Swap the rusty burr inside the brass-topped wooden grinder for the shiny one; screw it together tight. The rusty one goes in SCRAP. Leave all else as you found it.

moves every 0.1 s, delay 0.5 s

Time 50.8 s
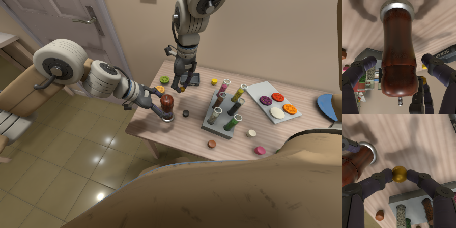C559 R511586336499600500576500565016t500484645i500517646e559490318 L494590318563575521469500595067t500542646i500458647e405551280 E482559

R507515507501519500500
R507515507500519500500e504521511
R507515506500519500500e505523511
R506516505501519500500e503519508
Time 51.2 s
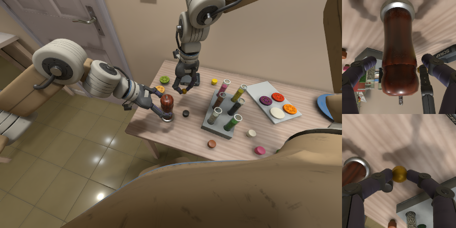C559 R514592340500600500589500545016t500484645i500517646e560494320 L494590318563575521469499595067t500542646i500458647e405551280 E482559

R504518503501518500500e499516506
R502516501500515500500
R501515500500513500500
R500512499500510500500
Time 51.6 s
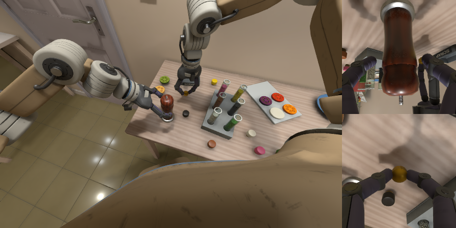C559 R517599343500600500598500518016t500484645i500517646e562501324 L494590318563575521469499595067t500542646i500458647e405551280 E482559

R500508499501507500500
R500502499501504500500
hold
R500498499500500500500
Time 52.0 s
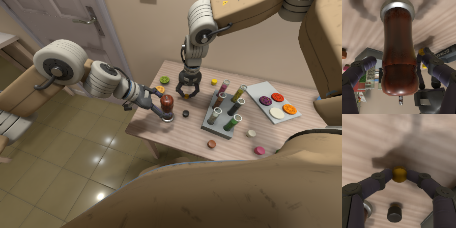C559 R518608345500600500600500491016t500484645i500517646e563510327 L494590318563575521469499595067t500542646i500458647e405551280 E482559

hold
hold
R499499498
hold
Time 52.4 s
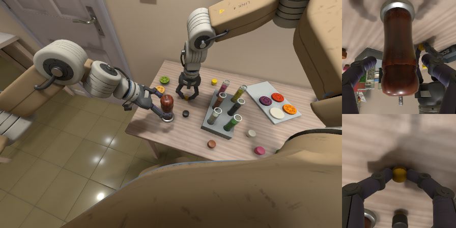C559 R518610345500600500599500484016t500484645i500517646e563512328 L494590318563575521469499595067t500542646i500458647e405551280 E482559

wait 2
Rt500508497i500487495 Lt500488500i500512500
Rt500501500i500499500
Rt500498500i500502500 Lt500488500i500512500
Rt500496500i500504500 Lt500496499i500506499
